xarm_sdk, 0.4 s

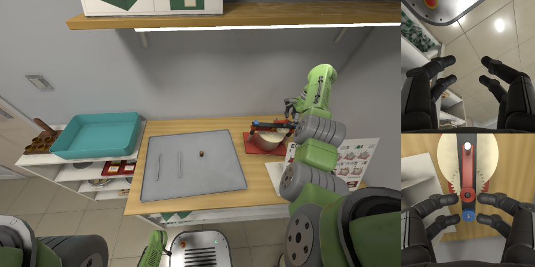R 606 -529 1085, 0 0 -100, 99 -15 0, 26, tips 18 -21 130, 18 21 130, -18 21 130, -18 -21 130. L 130 254 547, -9 24 -97, -83 51 21, 40, tips 18 28 147, 18 -28 147, -18 -28 147, -18 28 147. Base. Camera 109 -9 1623, 64 -4 -77, -7 -100 0
right.set_servo_cartesian([606.3, -529.5, 1085.3, -179.8, 0.0, 81.5])
right.set_gripper_position(174)
right.move_thumb(18.3, -20.7, 130.2)
right.move_index(18.4, 21.1, 130.4)
right.move_middle(-18.4, 20.6, 130.1)
right.move_ring(-18.4, -20.7, 130.2)
left.set_servo_cartesian([129.8, 254.0, 546.5, 167.8, 8.8, -123.3])
left.set_gripper_position(269)
left.move_thumb(18.4, 28.1, 146.7)
left.move_index(18.4, -27.8, 146.5)
left.move_middle(-18.4, -27.8, 146.5)
left.move_ring(-18.4, 27.7, 146.5)
base.move(0.0, 0.0, 0.0)

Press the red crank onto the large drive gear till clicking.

right.set_servo_cartesian([606.5, -529.3, 1087.1, -179.9, 0.2, 81.4])
right.set_gripper_position(134)
right.move_thumb(18.3, -16.7, 130.2)
right.move_index(18.4, 17.1, 130.4)
right.move_middle(-18.4, 17.6, 130.1)
right.move_ring(-18.4, -17.2, 130.2)
left.set_servo_cartesian([129.9, 254.5, 546.3, 167.8, 8.7, -123.3])
left.set_gripper_position(267)
left.move_index(18.4, -27.6, 146.7)
left.move_middle(-18.4, -27.6, 146.7)
left.move_ring(-18.4, 28.3, 146.7)
